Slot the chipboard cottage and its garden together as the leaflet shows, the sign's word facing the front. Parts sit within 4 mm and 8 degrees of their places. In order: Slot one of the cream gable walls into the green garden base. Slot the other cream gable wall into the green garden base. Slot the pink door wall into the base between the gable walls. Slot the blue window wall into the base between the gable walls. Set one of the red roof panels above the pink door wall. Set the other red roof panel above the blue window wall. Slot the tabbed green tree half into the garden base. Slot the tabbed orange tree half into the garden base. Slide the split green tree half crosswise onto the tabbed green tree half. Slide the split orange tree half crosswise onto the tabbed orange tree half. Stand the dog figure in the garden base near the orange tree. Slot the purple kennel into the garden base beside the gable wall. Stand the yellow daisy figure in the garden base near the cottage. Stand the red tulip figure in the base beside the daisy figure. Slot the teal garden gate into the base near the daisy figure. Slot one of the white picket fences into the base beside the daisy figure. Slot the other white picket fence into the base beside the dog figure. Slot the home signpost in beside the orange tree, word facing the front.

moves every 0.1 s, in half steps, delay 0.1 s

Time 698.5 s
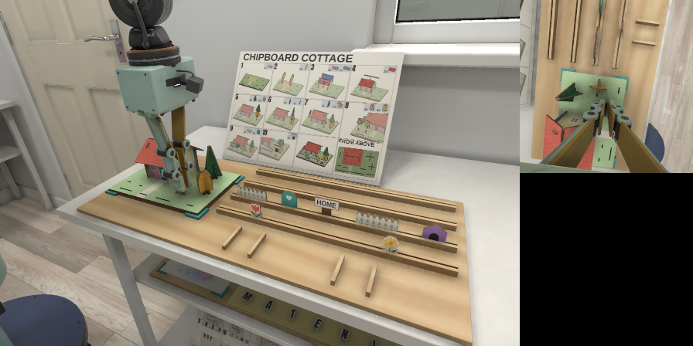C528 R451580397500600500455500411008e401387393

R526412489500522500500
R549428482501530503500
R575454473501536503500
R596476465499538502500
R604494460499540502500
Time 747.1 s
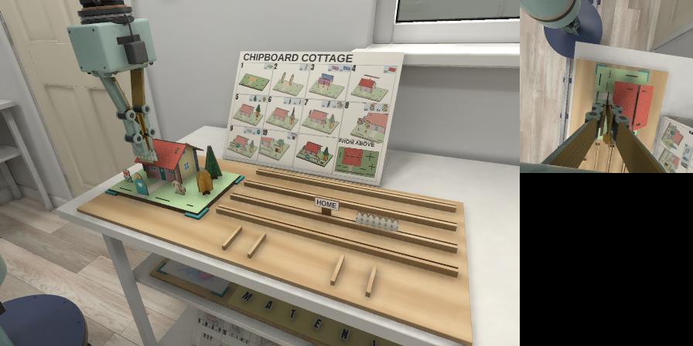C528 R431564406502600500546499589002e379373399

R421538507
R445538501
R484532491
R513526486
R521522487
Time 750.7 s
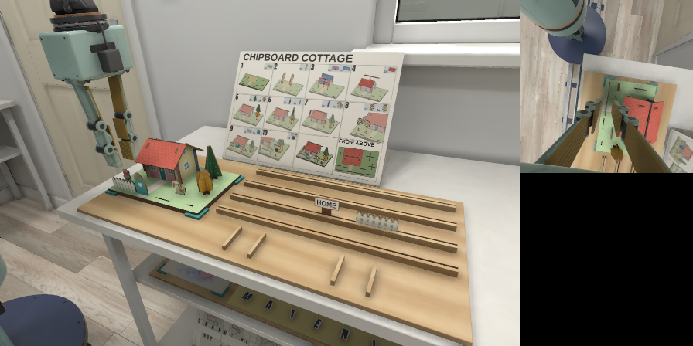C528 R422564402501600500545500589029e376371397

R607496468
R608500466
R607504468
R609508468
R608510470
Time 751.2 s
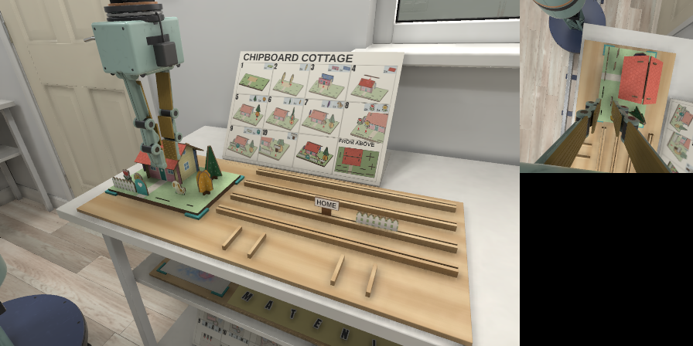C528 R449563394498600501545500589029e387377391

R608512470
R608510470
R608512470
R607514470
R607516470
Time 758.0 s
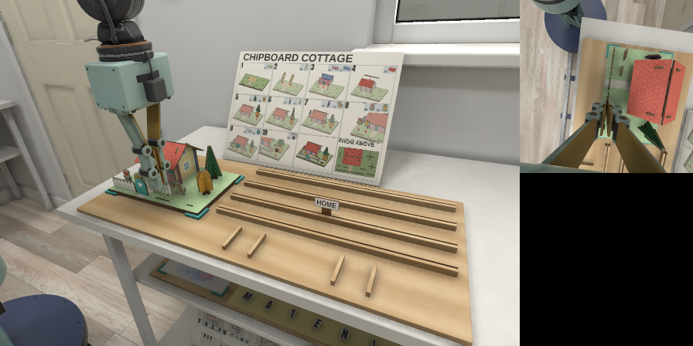C528 R440577394500600500545500589002e396383391

hold
hold
hold
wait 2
R500510500
R500518500
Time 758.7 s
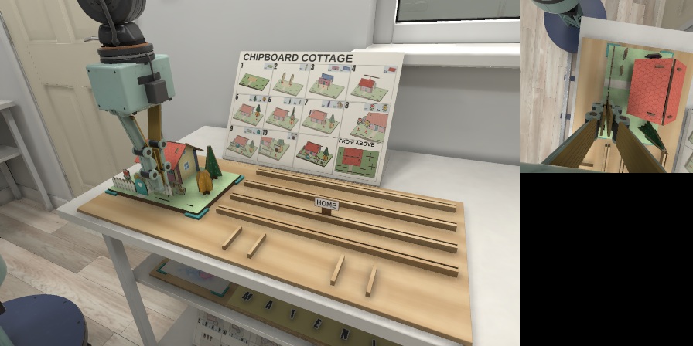C528 R440578394500600500546500589002e397384391

R500516500
R498506499
hold
R499502497
R501504498
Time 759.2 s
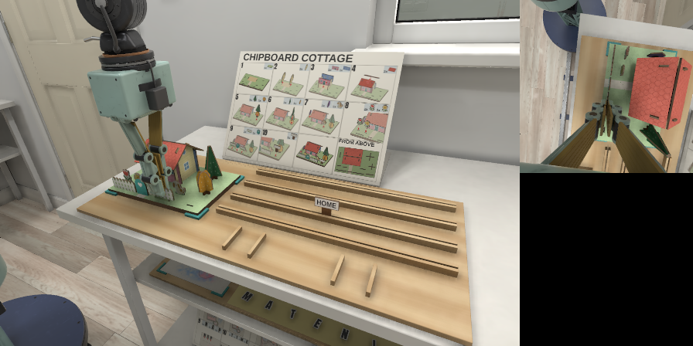C528 R440581394500600500546500589002e399386391

R500506500
R500508500
R500508500
R500506500
hold
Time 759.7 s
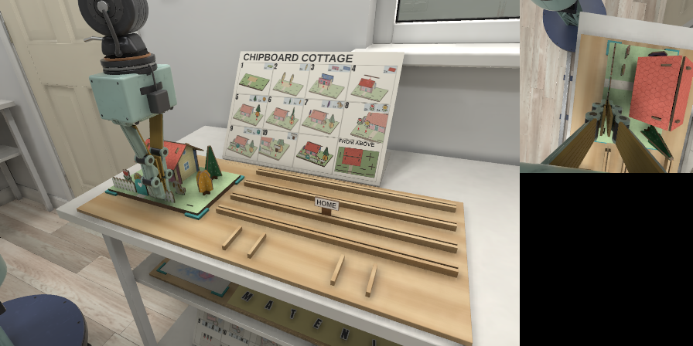C528 R440582393500600500546500589002e400387391

hold
R500502500500500500510
R500502500500500500503
R500496500
R500482500
R500464500
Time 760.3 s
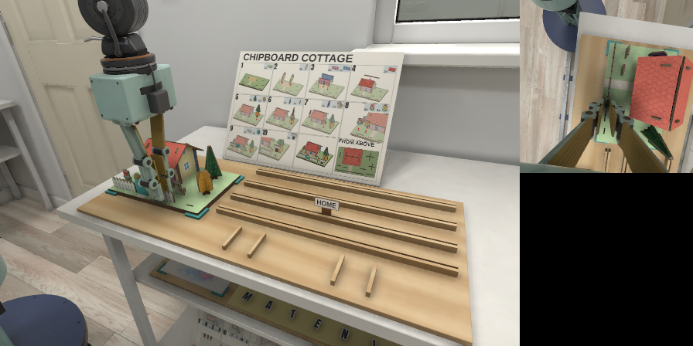C528 R440582393500600500546500589009e400387391

R503444499
R515440496500500500520
R542450488
R569470482
R590482478
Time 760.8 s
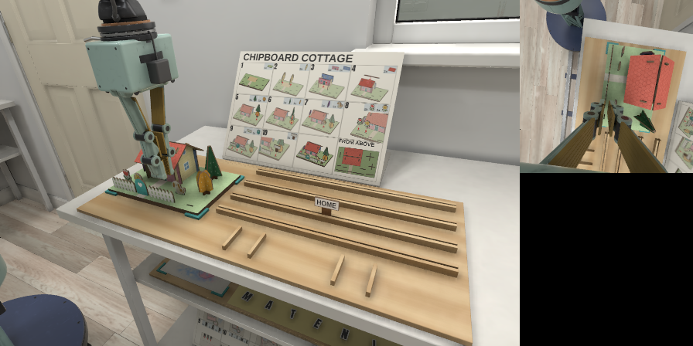C528 R444570392501600500545500589008e391379390

R602494476
R603500472
R603504472
R604506475
R603510477
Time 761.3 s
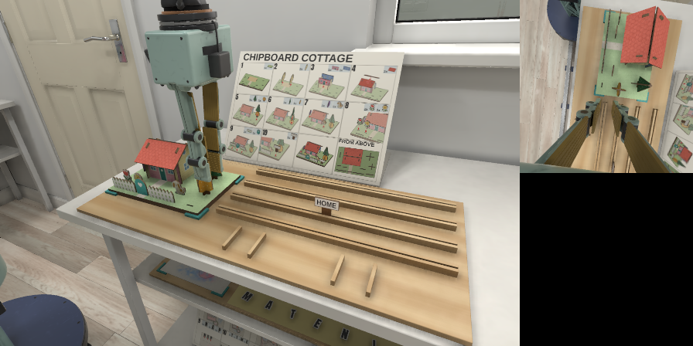C528 R472567385498600501546500589028e401387386

R604510475
R603512472
R602512474
R602514474
R603514477
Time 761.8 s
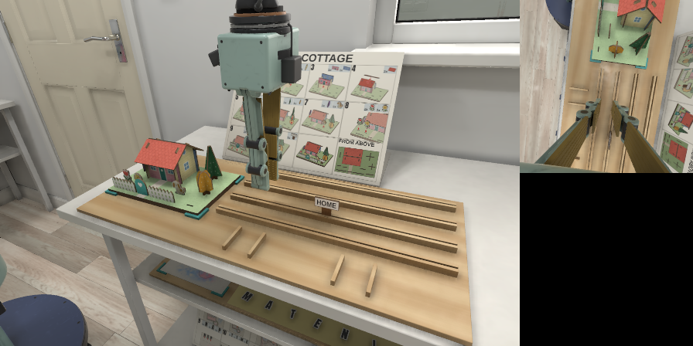C528 R496569379498600501545500589028e416401382

R600516475
R590514478
R573512481
R550510489
R527508494
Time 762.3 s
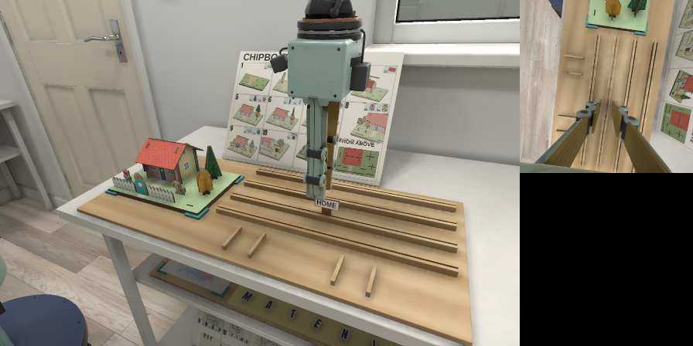C528 R522572373498600501546501589028e429416378

R510504498
hold
hold
hold
hold
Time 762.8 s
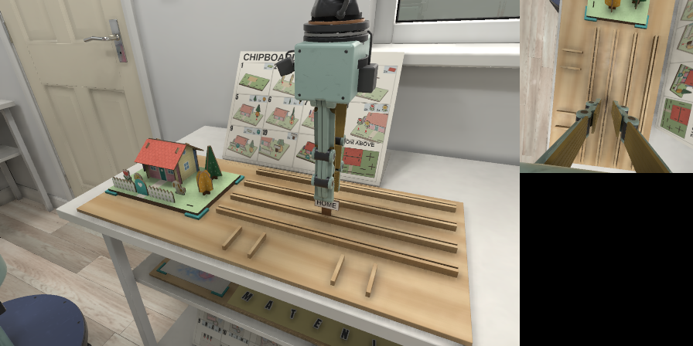C528 R524573372500600500546500589028e430418378

hold
hold
R502510501
R502522501
R500534500
R500536500
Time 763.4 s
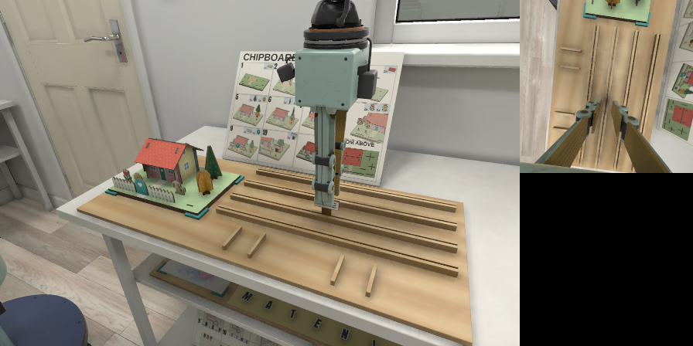C528 R524576372500600500546500589028e431419378

R500528500
R500520500
hold
hold
hold
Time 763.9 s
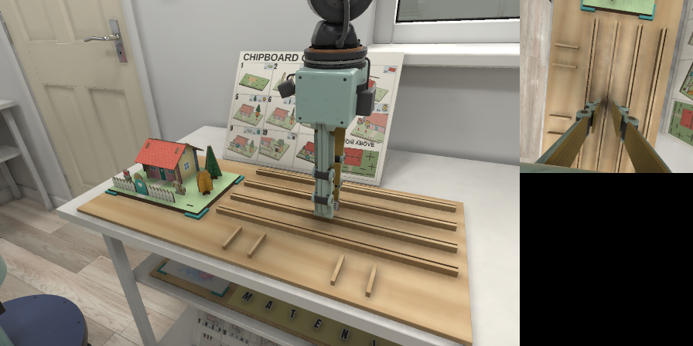C528 R524582372500600500546500589028e433422378

R500500500500500500472
hold
hold
hold
hold
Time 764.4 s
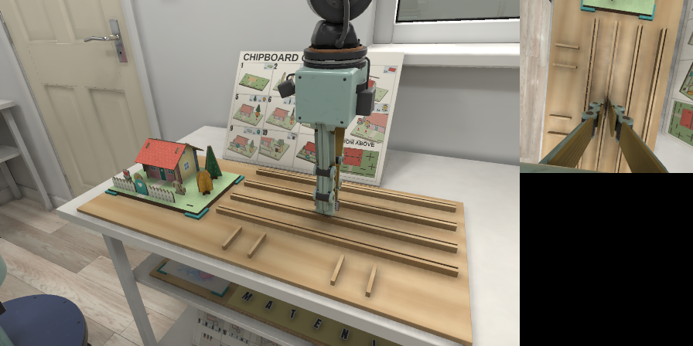C528 R524581372500600500546500589005e433422378

hold
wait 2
R500488500
R497472501
R493446501
R481428503
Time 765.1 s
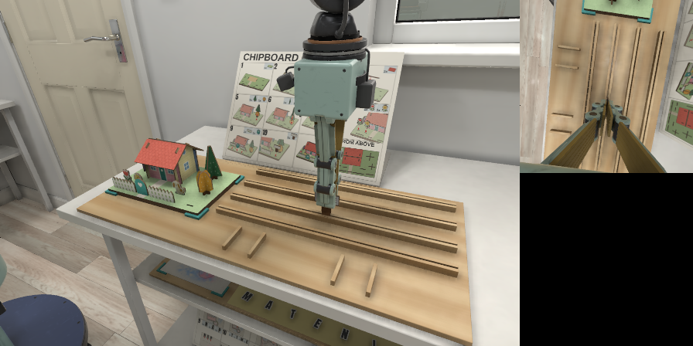C528 R524579372500600500546500589002e432420378

R457424508
R432436512
R411456514
R402472517
R396486519
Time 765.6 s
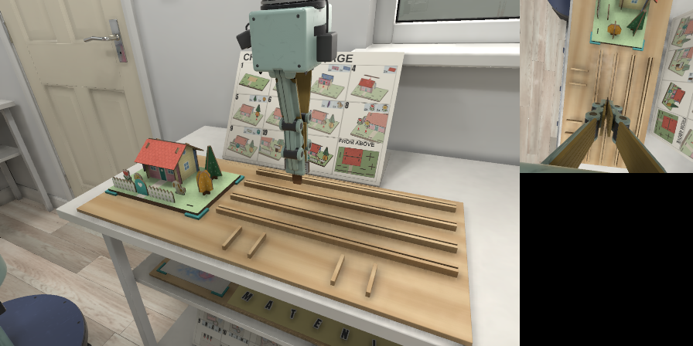C528 R508561375502600500546499589002e418403380

R394494520
R394498520
R394504520
R395510522
R397516523
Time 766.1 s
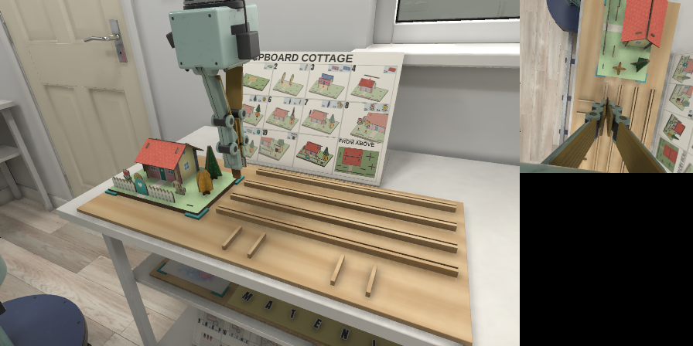C528 R483560380502600500546499589002e402388383

R399524522
R408534522
R434548517
R460558511
R482552506
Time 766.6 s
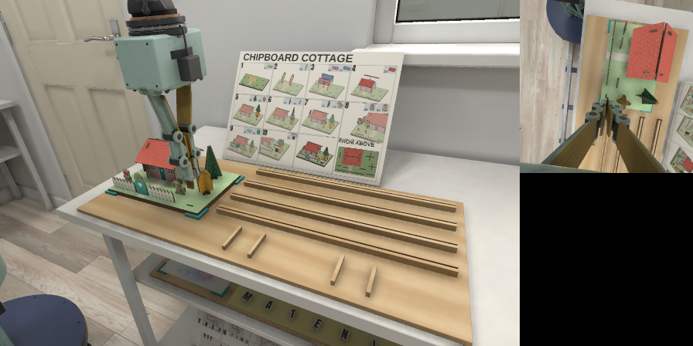C528 R459568386502600500546499589002e396383386

R495536502
R500516500
R500506500
hold
hold
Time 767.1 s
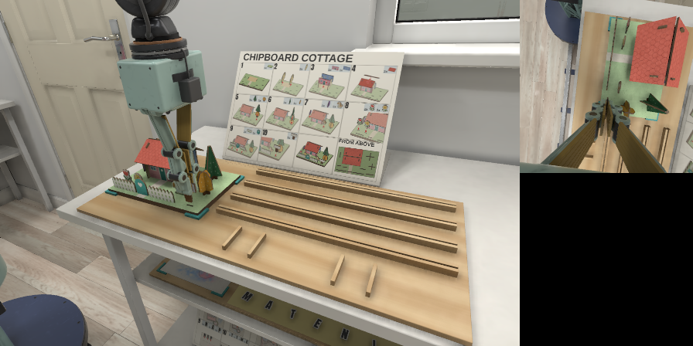C528 R457576386500600500546500589002e402388386

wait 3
R500508500
R502516501
R502516501
R500506500
R499500497
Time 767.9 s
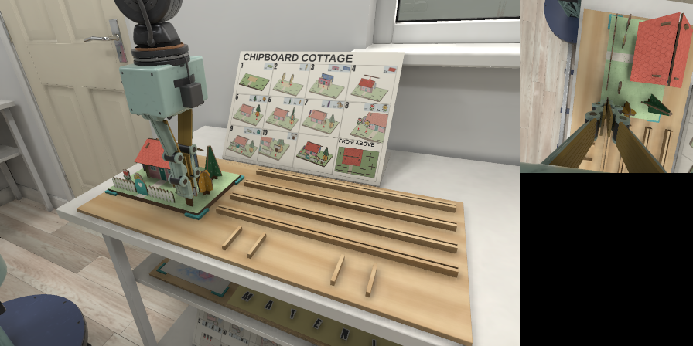C528 R457579386499600500546500589002e404389386

R499502497
R498504499
R499508502
R499510502
R500510500
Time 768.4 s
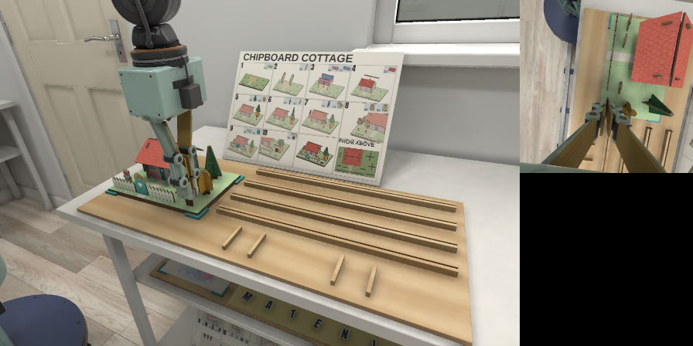C528 R457579386500600500546500589002e404389386

R500504500
hold
hold
R500502500500498500510
R500502500500498500503
R500496500500500500500
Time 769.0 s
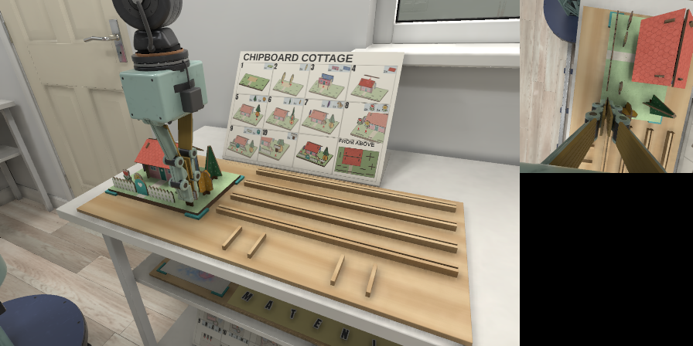C528 R457581386500600500545500589002e405390386

R500482500
R500462500
R501440498
R499420493500500500518
R496408483
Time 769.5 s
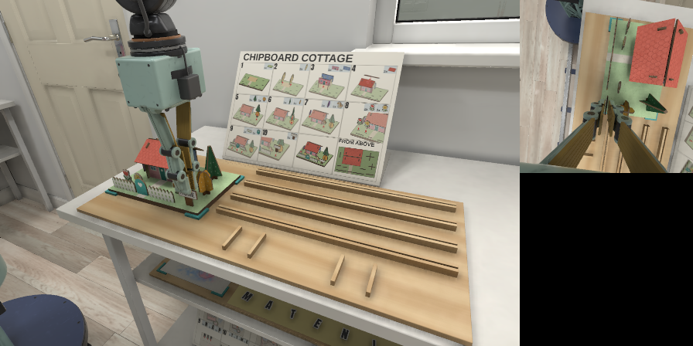C528 R457575386500600500545500589008e399386386

R491404475
R488406467
R481410457
R476416449
R472424444
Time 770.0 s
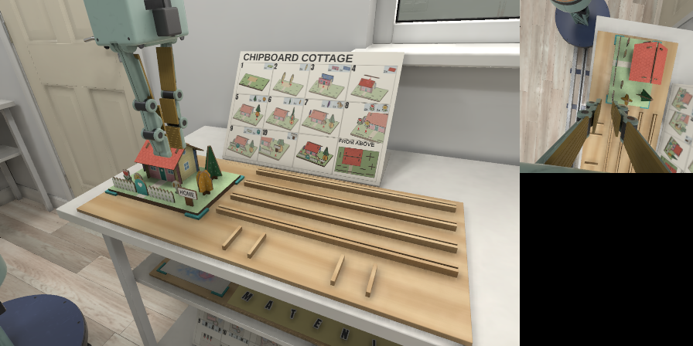C528 R454549379501600500545499589026e379372382

R467430440
R466446442
R470470448498500504500
R479494463
R488510477
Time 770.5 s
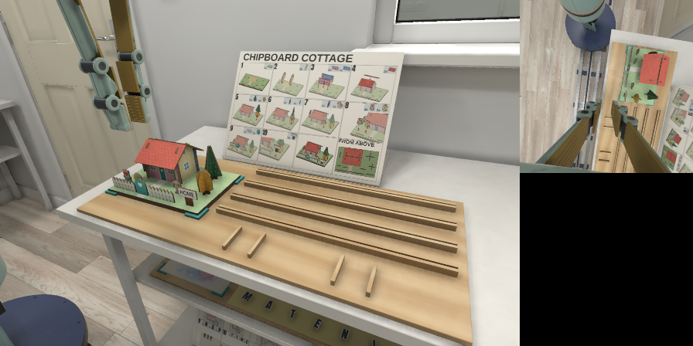C528 R446532365501600501545498589026e362364376

R495516491
hold
hold
hold
hold
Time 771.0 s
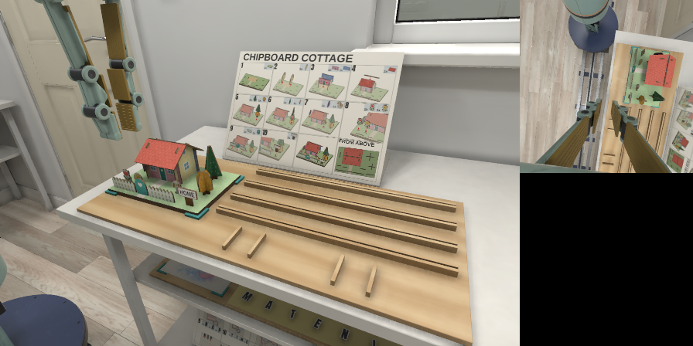C528 R444534362500600501545500589026e364365375

hold
hold
hold
hold
hold
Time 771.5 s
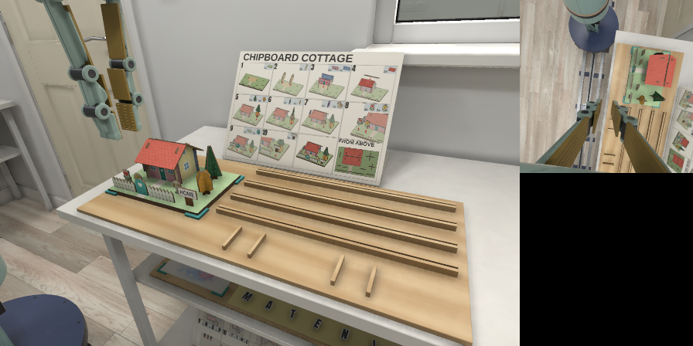C528 R444534362500600500545500589026e364365375

hold
hold
hold
hold
hold
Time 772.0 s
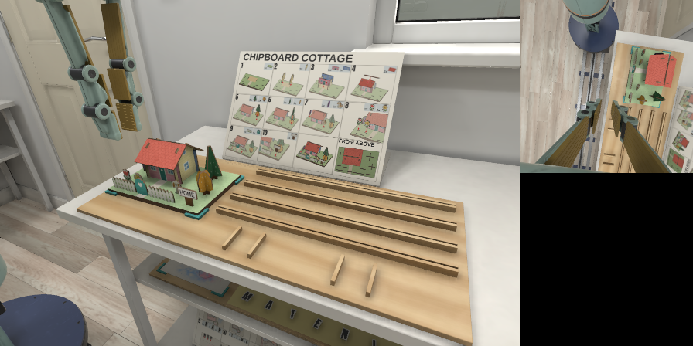C528 R444534362500600500545500589026e364365375

done
